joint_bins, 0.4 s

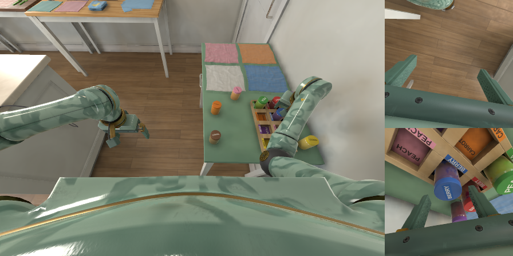R joints 29 1 32 90 130 111 147, 489 -462 909, 28 -22 -94, 61 79 0, 69. L joints 53 60 -71 131 100 -110 103, 321 242 964, 0 0 -100, -1 100 0, 110. Torso joints 416. Base. Head 0 62. Camera 106 0 1434, 47 0 -88, 0 -100 0

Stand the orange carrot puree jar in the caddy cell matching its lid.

124 115 100 149 111 154 120 159 128 128 128 128 129 128 128 255 128 128 128 128 128 128
